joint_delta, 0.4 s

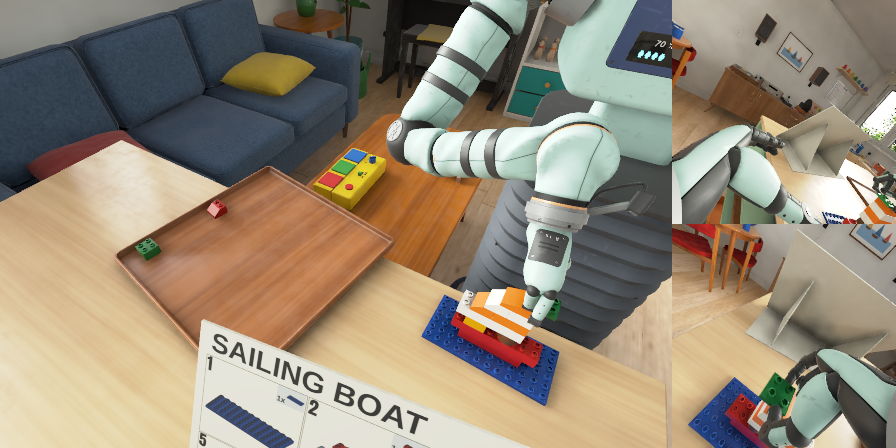R joints 29 24 -43 124 54 -120 107, 387 -52 135, -8 19 -98, 99 -4 -9, 17, tips 15 18 90, 15 58 91, 5 38 53. L joints 2 80 -45 107 24 39 96, 361 279 153, 10 -98 -16, -99 -11 5, 81, tips 13 10 103, 18 -89 104, 3 -89 105. Torso joints 287. Base. Camera 754 -138 549, -61 -38 -70, -53 85 0

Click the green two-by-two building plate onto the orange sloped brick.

R499497503504507489505505t499497500i499504501m500500500 L499501501501501500499500 B500500500
